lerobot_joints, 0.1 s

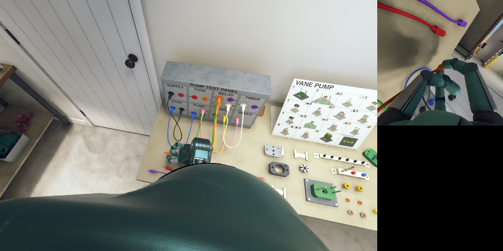R joints -13 -4 96 10 -89 -75, 355 192 898, 4 77 -64, 3 64 77, 20, tips 0 29 105, 12 7 149, -11 6 148. Torso joints 836. Base. Head 18 61. Camera 93 21 1713, 47 15 -87, 32 -95 0
{"j1.pos": -12.6, "j2.pos": -3.7, "j3.pos": 95.6, "j4.pos": 9.7, "j5.pos": -89.1, "j6.pos": -74.7, "grip.pos": 14, "thumb_x.pos": 0.0, "thumb_y.pos": 29.1, "thumb_z.pos": 104.8, "index_x.pos": 11.8, "index_y.pos": 6.8, "index_z.pos": 149.4, "middle_x.pos": -10.8, "middle_y.pos": 6.3, "middle_z.pos": 148.5, "t1.pos": 835.6, "forward.pos": 0.0, "left.pos": 0.0, "turn_left.pos": 0.0, "pan.pos": 18.4, "tilt.pos": 60.5}

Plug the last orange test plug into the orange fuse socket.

{"j1.pos": -8.3, "j2.pos": -7.1, "j3.pos": 103.2, "j4.pos": 9.5, "j5.pos": -92.5, "j6.pos": -68.5, "grip.pos": 4, "thumb_x.pos": 0.0, "thumb_y.pos": 29.2, "thumb_z.pos": 104.7, "index_x.pos": -5.0, "index_y.pos": -3.1, "index_z.pos": 137.6, "middle_x.pos": 5.1, "middle_y.pos": -3.1, "middle_z.pos": 137.6, "t1.pos": 835.7, "forward.pos": 0.0, "left.pos": 0.0, "turn_left.pos": 0.0, "pan.pos": 18.3, "tilt.pos": 60.5}
